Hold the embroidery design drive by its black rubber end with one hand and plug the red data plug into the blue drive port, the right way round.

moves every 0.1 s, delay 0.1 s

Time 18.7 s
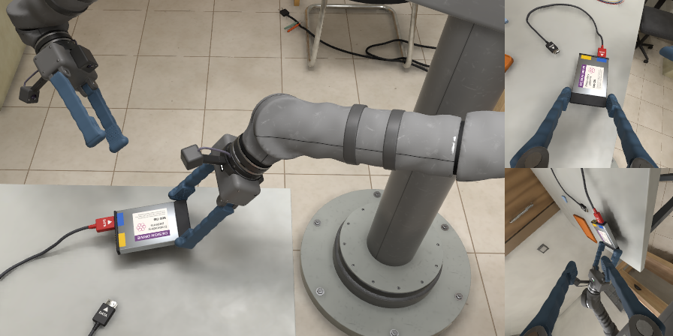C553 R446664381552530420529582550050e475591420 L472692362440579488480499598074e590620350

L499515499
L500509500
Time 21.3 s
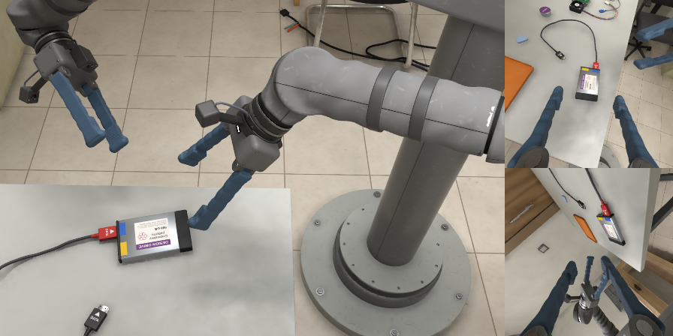C553 R446664381552529420529582549050e474591420 L479669364439578487480500598105e596604341

hold
hold
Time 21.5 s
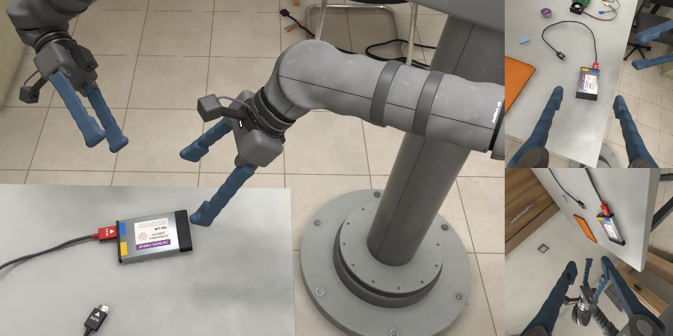C553 R446664381552530420529582550050e474591420 L480668364440579487480500598105e596604341

L500500500
hold
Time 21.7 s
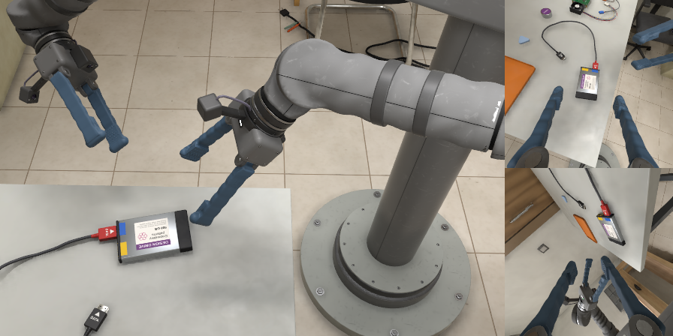C553 R446664381552530420529582550050e475591420 L480668364440579487480500598105e596604341

hold
hold
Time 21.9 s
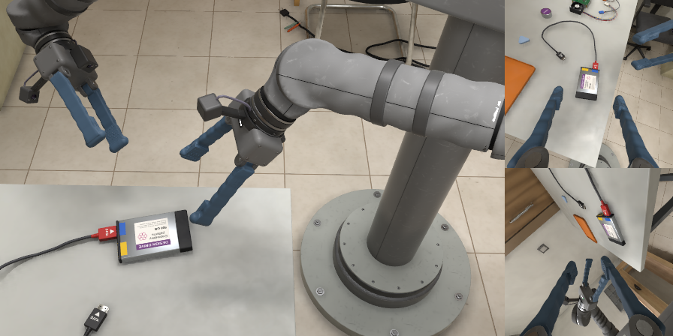C553 R446664381552530420529582550050e475591420 L480668364440579487480500598105e596604341

hold
hold
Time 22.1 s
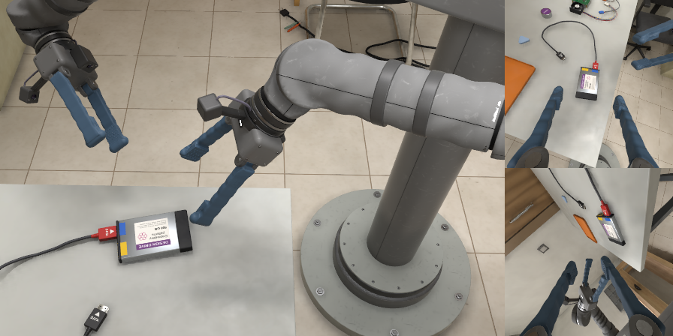C553 R446664381552530420529582550050e475591420 L480668364440579487480500598105e596604341

hold
hold
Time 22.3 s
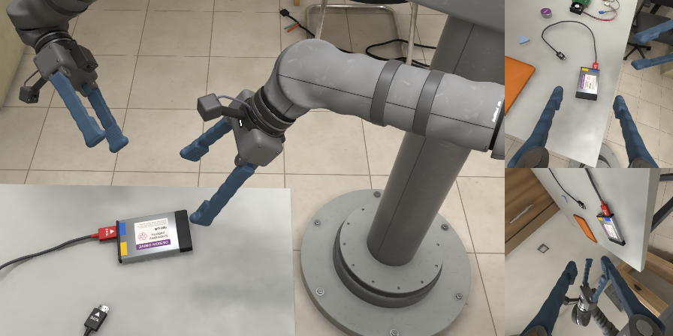C553 R446664381552530420529582550050e475591420 L480668364440579487480500598105e596604341

done
